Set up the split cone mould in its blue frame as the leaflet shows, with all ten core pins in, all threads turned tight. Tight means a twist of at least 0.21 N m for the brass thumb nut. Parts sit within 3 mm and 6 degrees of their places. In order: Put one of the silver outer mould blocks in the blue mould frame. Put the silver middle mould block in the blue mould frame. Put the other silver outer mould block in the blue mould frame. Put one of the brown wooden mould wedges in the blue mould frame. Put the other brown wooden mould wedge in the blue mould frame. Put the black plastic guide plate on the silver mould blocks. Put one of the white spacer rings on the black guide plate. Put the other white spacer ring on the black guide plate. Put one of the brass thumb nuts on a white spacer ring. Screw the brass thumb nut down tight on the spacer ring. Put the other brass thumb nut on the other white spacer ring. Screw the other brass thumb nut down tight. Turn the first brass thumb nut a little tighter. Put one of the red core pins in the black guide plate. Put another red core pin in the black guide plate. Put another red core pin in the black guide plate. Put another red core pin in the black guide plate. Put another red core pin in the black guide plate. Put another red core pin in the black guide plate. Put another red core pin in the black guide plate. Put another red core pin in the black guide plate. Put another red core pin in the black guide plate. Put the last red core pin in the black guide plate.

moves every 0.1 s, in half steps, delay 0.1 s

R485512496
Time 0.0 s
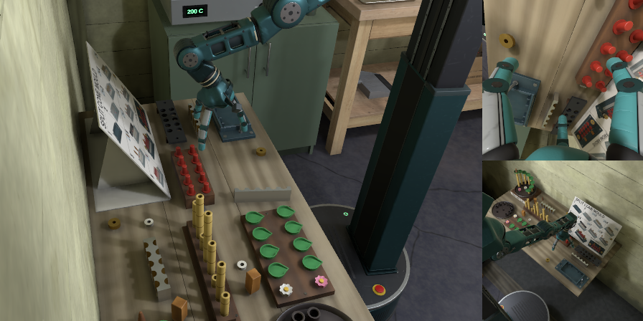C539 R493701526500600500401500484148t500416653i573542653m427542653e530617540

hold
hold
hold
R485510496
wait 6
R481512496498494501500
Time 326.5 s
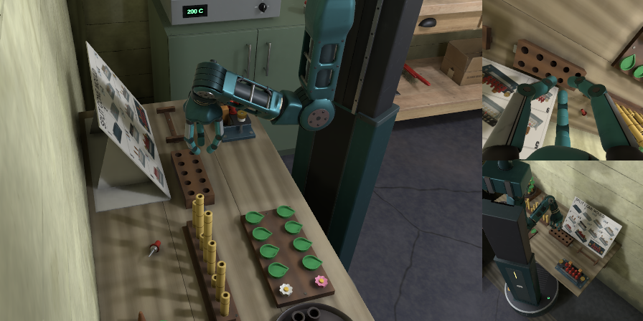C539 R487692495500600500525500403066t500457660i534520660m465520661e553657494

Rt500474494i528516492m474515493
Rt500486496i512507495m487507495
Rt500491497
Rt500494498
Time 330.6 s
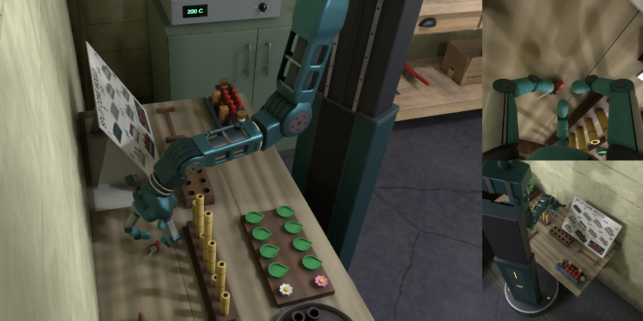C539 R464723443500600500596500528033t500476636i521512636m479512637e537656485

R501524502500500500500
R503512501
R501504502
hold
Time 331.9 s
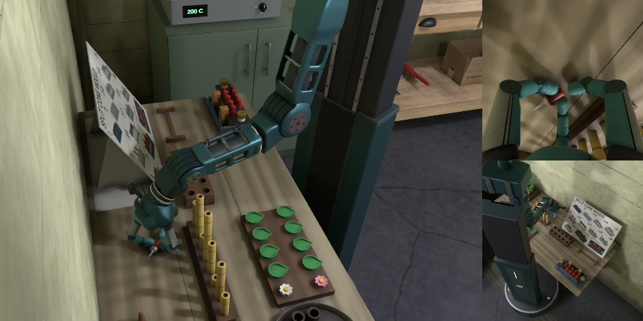C539 R464728443500600500596500528017t500483637i515508636m486508637e537656485

Rt500501500i496498500m502499500
Rt500499499i496498500m500500499
Ri496498500
R501504502t500499500i496498500
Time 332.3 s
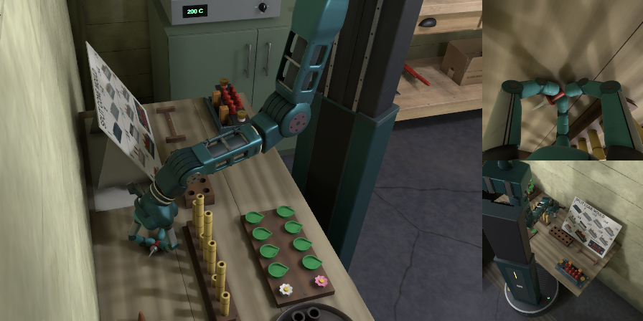C539 R464728443500600500596500528012t500484637i510506636m487507637e537656485

Ri496498500
Ri496498500
Rt500502499i499499499m502499499
Rt500504498i498499497m505497497
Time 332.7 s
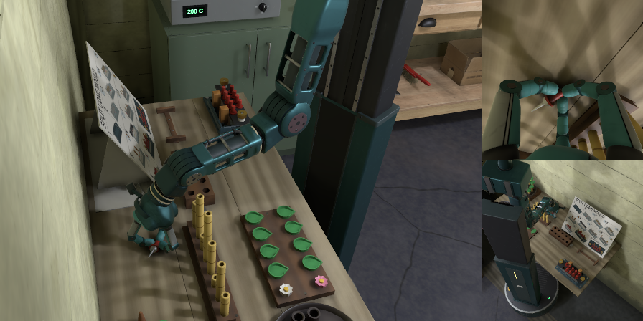C539 R464728443500600500596500528010t500483637i506504637m487507636e537656485

R503502501
Rt500504498i498499498
R502502503t500502499i499500500m503498498
hold
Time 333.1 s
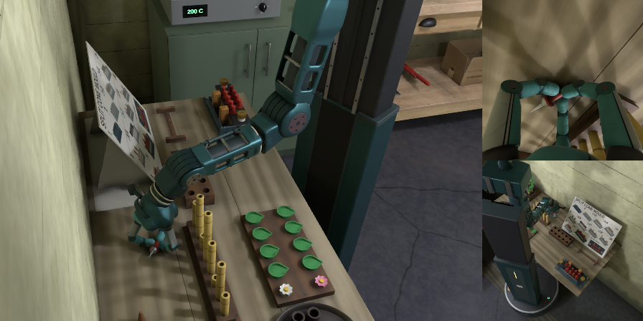C539 R464728443500600500596500528008t500485636i506504635m488507636e537656485

hold
R501504502
hold
hold
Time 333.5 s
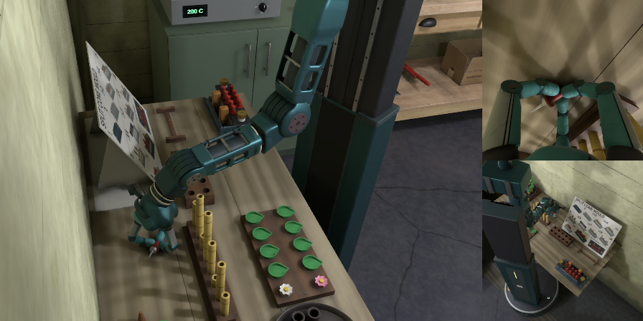C539 R464728443500600500596500528008t500485636i506504635m488507636e536656485

Rt500503499i498499499m503497498
Rm504497498
Rm504497498
Rm504497498
Rm504497498
R503502501m504497497
R503498501
R501494502
R501490502t500502499i499500500m503497498
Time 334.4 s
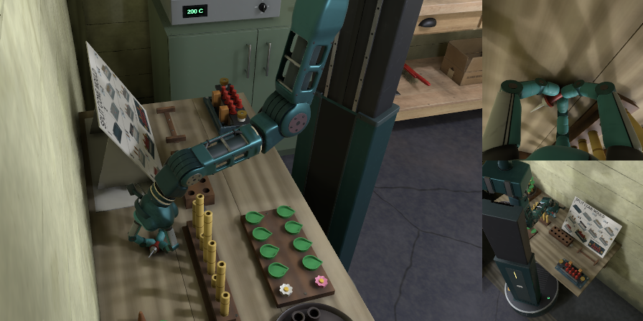C539 R464728443500600500596500528007t500485636i506503635m488507636e537656485

R502488503m503497498
R502488503m503497498
R501490502m503497497
R501494502
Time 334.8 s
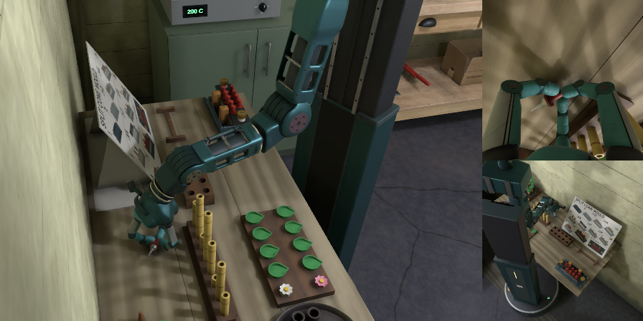C539 R464725443500600500596500528008t500485636i506504636m488507637e537656485

R501496502
Rm503497497
Rm504497497
Ri500501500m504497497
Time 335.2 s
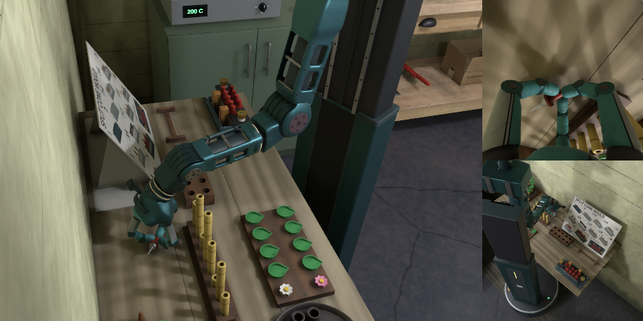C539 R464724443500600500596500528008t500485636i506504636m488507636e537656485

Rm503497497
R503496501m503497497
R503480501m503497497
R502460503m503497497
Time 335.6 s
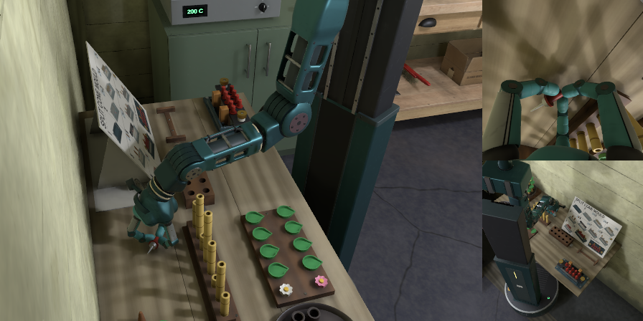C539 R464722443500600500596500528008t500485636i507504636m488507636e537656485

R502436503502500499500m503497497
R503418505505502497500m503496497
R509410516516508489500t500503498i499500500m504496497
R514412531527512479500i499500499m504496497
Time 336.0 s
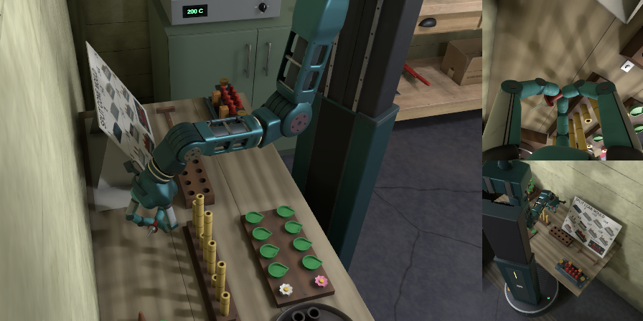C539 R465706445503600506597495525008t500485636i507504636m488507636e536656484

R525428553535514476500i498500499m504496497
R536450573542516476500m504496497
R545474586542518480500m504496497
R549494592540518487500m504496497
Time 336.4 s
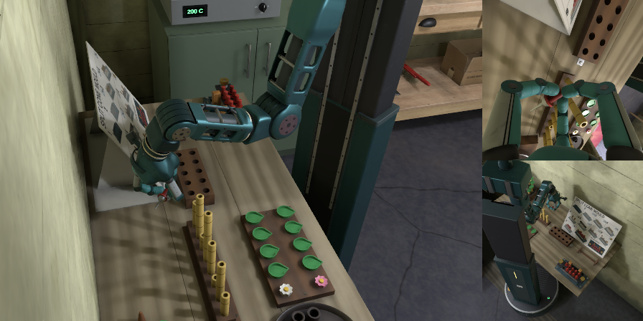C539 R472694460521593531596475509008t500485636i506504636m488507636e531655480

R549504595540518491500m504496497
R548508593543518495500i499500500m504496497
R548510593546518493500i499500500m504496497
R548510593548518491500m504496497
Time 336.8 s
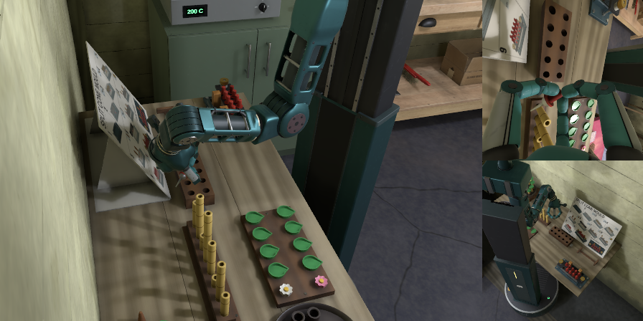C539 R483694481532577554594470487008t500485636i506504636m488507636e537656484

R547512592549516486500m504496497
R544516584547514480500m504496496
R529526560535508476500m504496496
R517536535519504475500m504496497
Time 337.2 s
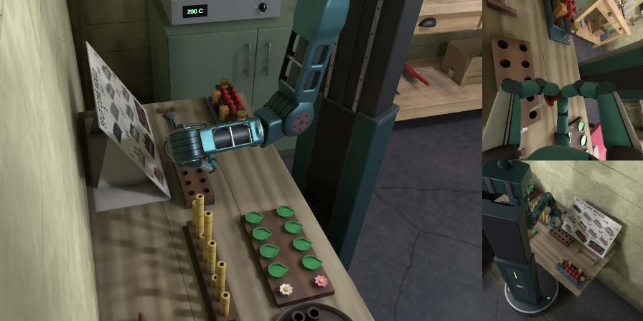C539 R492697498548551572587464467008t500485636i506504636m488507636e538657486

R506538515508502477500i499500500m504496497
R503532505503500483500i499500500m504496497
R503518501500500493500i499500499m504495496
Ri499501500m504496497
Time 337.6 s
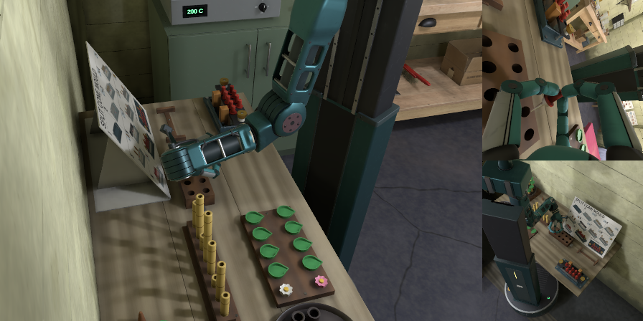C539 R493703500555541573582455464008t500485636i506504636m488507636e534656484

Ri500501500m503497497
Ri500501500m503497497
R501502502i500501500m503496497
R501504502497500499500t500502499i499501500m503496497
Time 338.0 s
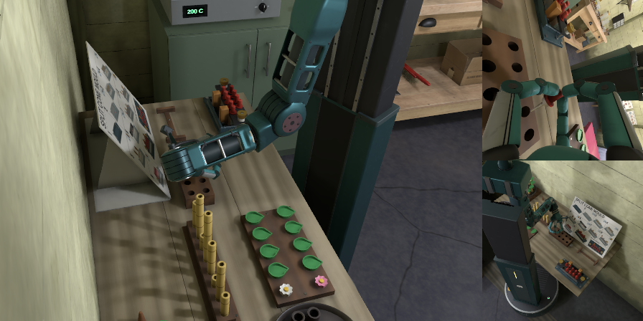C539 R493703500554541573582455464008t500485636i507504636m488507636e534656484

R501506502496500501500i498499498m503497498
R504512502m503497498
R504520502i499500499m503497498
R500522500m503497498
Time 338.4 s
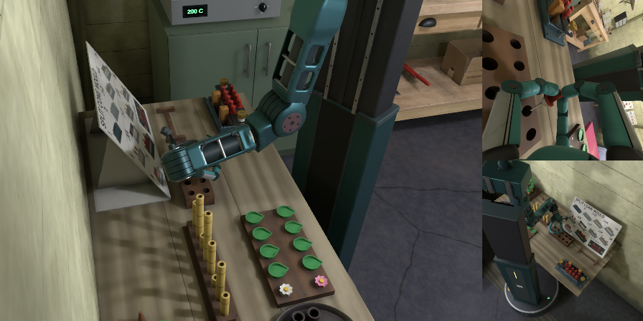C539 R493706500554543572582454465008t500485636i506504635m488507636e534656484

R497518495m504497497
R495514493m504497497
R497512495m504497497
R497506495m504497497
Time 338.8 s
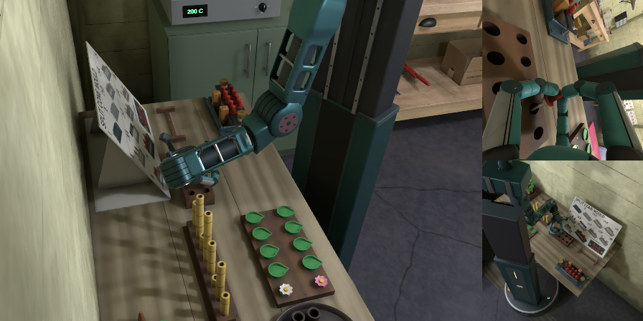C539 R492709499554542572582454465008t500485636i506504635m488507636e531655483

R495500493
R494498492
R496500491
R496504491
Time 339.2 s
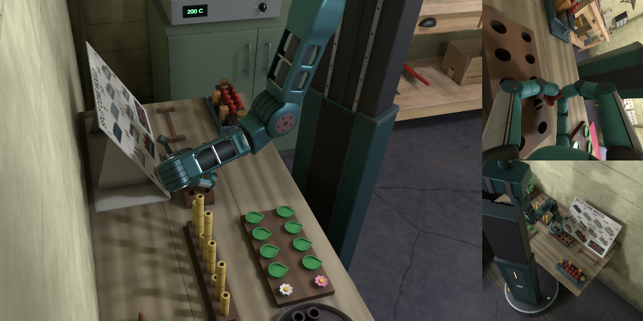C539 R491709497554543572582454465008t500485636i506504635m488507636e529654481

R494504492
R493504493
R495506493i499499499m503498498
R499504496498500501500t500502499m503498498
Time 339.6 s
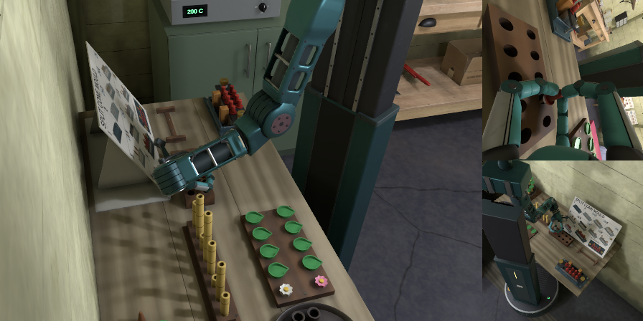C539 R489710495554542572582454465008t500485636i506503635m488507636e527653479

hold
Rm503497498
R502500503
Rm503498498
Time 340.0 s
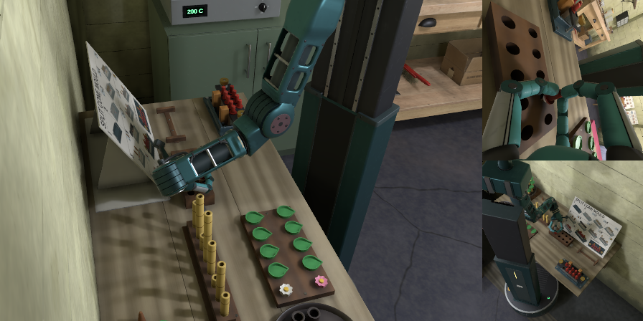C539 R489711494554543572582455465008t500485636i506503635m488507637e527653479

Rt500501500m501499499
Rt500499500i501500500m499500500
Rt500498500i501501500m499501500
Rt500498500i502501500m498501500
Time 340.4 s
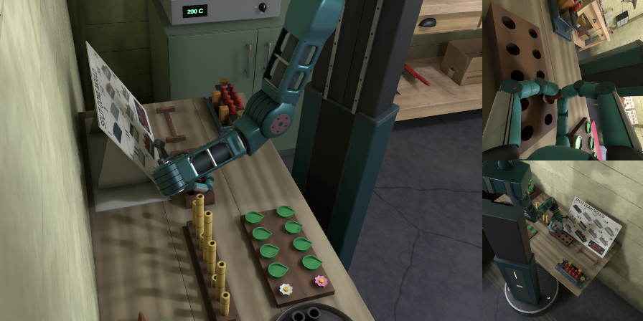C539 R489711494554543572582455465009t500483637i506503635m487508637e527653479

Rt500497500i503502500m498501500
Rt500493500i511506501m494504500
Ri512507502
Rt500497500m495503500
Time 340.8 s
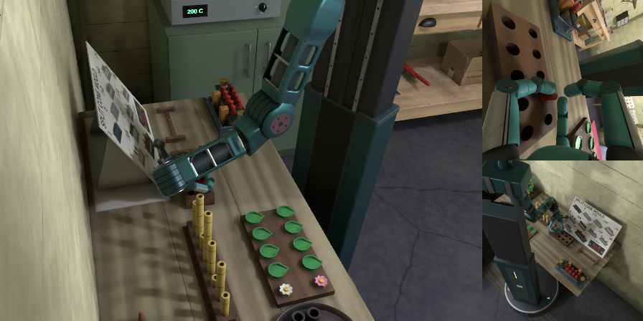C539 R489710494554543572582455465024t500477637i515509636m482510637e527653479

Ri505503501
hold
hold
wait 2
R497488495
